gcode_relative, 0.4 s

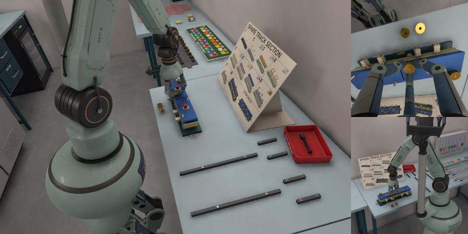R 276 259 86, 0 0 -100, 67 74 0, 19, tips 0 -17 146, 15 8 146, -15 9 146. Base. Camera 179 -620 677, 7 77 -63, 97 -20 -13

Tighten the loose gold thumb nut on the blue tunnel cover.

G91 G1 X0.0 Y0.8 Z-0.1 A-0.1 B0.0 C-37.1 S3.6
